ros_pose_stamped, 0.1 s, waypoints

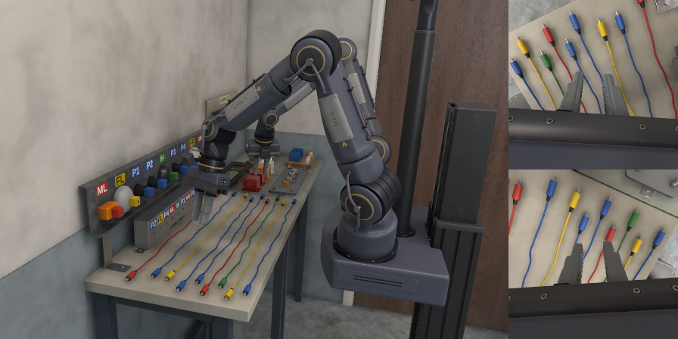R 443 -268 130, 13 -25 -96, -89 -46 0, 24. L 470 240 145, 13 25 -96, 88 -47 -1, 24. Base. Camera 81 1189 571, 24 -93 -28, -96 -26 3
right_pose: {position: {x: 0.4426, y: -0.2680, z: 0.1297}, orientation: {x: 0.846, y: -0.513, z: 0.123, w: 0.076}}
right_gripper: {position: 0.0243}
left_pose: {position: {x: 0.4696, y: 0.2403, z: 0.1445}, orientation: {x: -0.850, y: -0.507, z: -0.122, w: 0.076}}
left_gripper: {position: 0.0239}
base: {forward: 0.0000, left: 0.0000, turn_left: 0.000}

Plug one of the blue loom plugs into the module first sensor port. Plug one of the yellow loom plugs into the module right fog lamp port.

right_pose: {position: {x: 0.4594, y: -0.2715, z: 0.0958}, orientation: {x: 0.777, y: -0.604, z: 0.139, w: 0.110}}
left_pose: {position: {x: 0.4938, y: 0.2643, z: 0.1033}, orientation: {x: -0.783, y: -0.596, z: -0.140, w: 0.106}}
base: {forward: 0.0004, left: -0.0003, turn_left: 0.000}
